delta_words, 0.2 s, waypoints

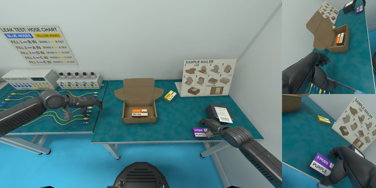R 396 637 262, 0 100 0, 2 0 100, 80, tips 15 -1 124, 21 94 125, 4 95 125, -12 95 122, -27 95 107. L -278 521 328, 0 100 1, -74 1 -67, 68, tips 15 -6 125, 21 -88 126, 4 -89 126, -13 -89 122, -28 -91 109. Base. Head 0 47. Camera 676, 0 74 67, 100 0 0

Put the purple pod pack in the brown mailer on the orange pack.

R down 18 tipaway 0 open 1t500499500i500500500m500500500r500500500l500500500 L right 0 close 1t500500500i500499500m500500500r500500500l500500500 B500500500
